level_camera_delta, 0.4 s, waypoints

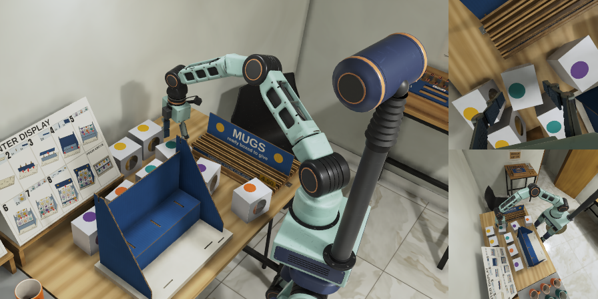R -73 1289 1569, -1 100 -1, 63 0 -78, 97. Base. Camera 1388, 6 64 77, 100 -9 0

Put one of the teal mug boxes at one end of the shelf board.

R497534500500499501500 B500500500
